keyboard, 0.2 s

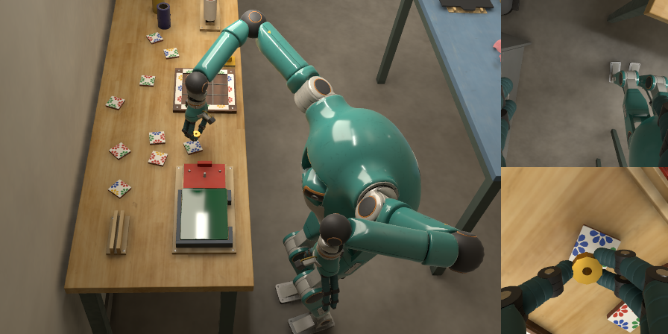R -88 1444 1345, 0 100 0, -64 0 -77, 17, tips 0 -17 144, 12 16 146, -12 17 146. L 265 1277 696, 0 100 0, -31 0 95, 126, tips 0 75 145, 12 -74 147, -12 -74 147. Base. Camera 1518, 5 77 64, 100 -7 0

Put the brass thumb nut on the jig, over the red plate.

R> d3 r15 s12 q17 x14
